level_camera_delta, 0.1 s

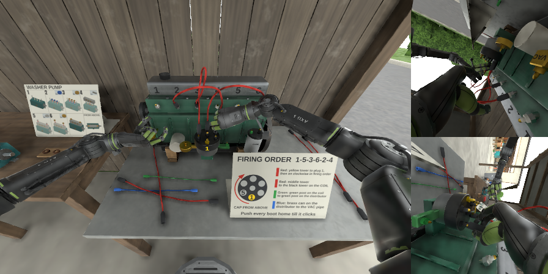R 48 359 494, -46 59 66, -84 -5 -55, 11, tips 18 34 124, 25 62 126, 4 57 126, -10 43 56, -22 42 51. L -196 326 444, 54 -31 78, -83 -35 44, 68, tips 15 -5 124, 24 -88 125, 6 -88 125, -10 -40 66, -21 -39 60. Base. Head 0 41. Camera 675, 0 66 75, 100 0 0

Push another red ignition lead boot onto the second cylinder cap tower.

R500500501500500500489t502528488i497484494m501485491r500500500l500500500 L500500501500500500501t499501500i500500500m500500500r500500500l500500500 B500500500
